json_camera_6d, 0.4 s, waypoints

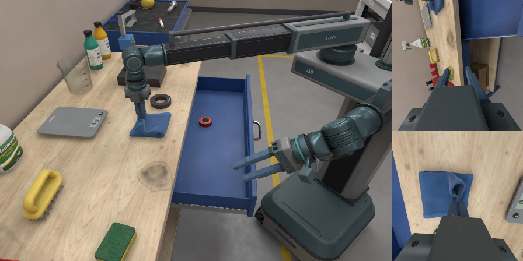R -203 -46 1028, 0 76 64, -99 -8 9, 4. L 119 104 694, -80 38 45, 58 66 47, 40. Camera 1568, 0 -76 -65
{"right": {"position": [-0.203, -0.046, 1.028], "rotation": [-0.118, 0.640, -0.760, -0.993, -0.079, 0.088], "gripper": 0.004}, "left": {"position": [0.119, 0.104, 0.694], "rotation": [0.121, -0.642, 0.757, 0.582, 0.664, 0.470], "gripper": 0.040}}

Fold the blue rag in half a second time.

{"right": {"position": [-0.203, -0.046, 1.028], "rotation": [-0.116, 0.641, -0.759, -0.993, -0.082, 0.083], "gripper": 0.044}, "left": {"position": [0.119, 0.104, 0.694], "rotation": [0.121, -0.643, 0.757, 0.582, 0.663, 0.470], "gripper": 0.040}}
